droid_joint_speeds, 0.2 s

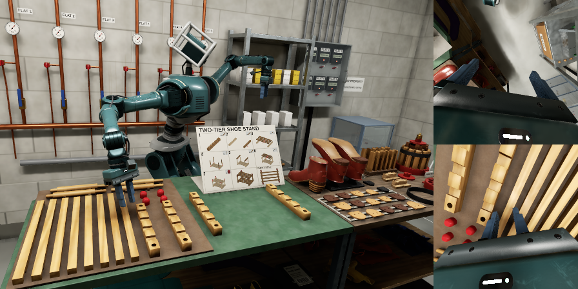R joints 98 116 -108 69 -80 67 -38, 173 -754 89, 26 -5 -96, -21 -98 -1, 30. L joints -18 126 34 103 126 -93 31, 390 334 363, 0 0 -100, 0 100 0, 110. Torso joints 393. Base. Camera 738 -1516 578, -31 91 -28, 94 34 7

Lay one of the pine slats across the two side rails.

[0.31, 0.12, -0.15, -0.42, -0.07, -0.12, 0.17, 0.72, -0.01, -0.01, -0.01, 0.02, -0.02, 0.02, 0.01, 0.00, 0.011, 0.000, 0.000, 0.00]
